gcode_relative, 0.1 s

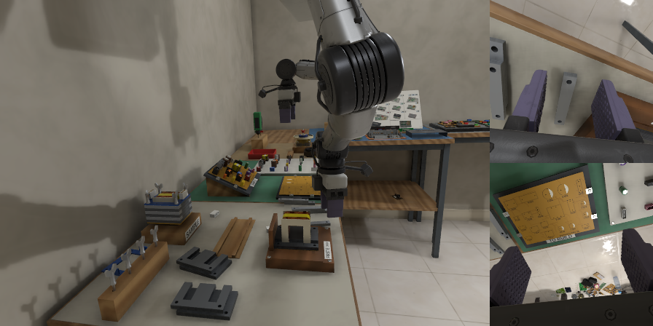R 143 -260 253, 0 0 -100, 1 -100 0, 94. L -29 88 48, 0 0 -100, -32 95 0, 48. Base. Camera -59 857 379, 32 -92 -25, -95 -31 -7

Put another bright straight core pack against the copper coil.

T2 G91 G1 X0.1 Y-0.3 Z-7.7 A0.0 B0.0 C0.0 S25.1
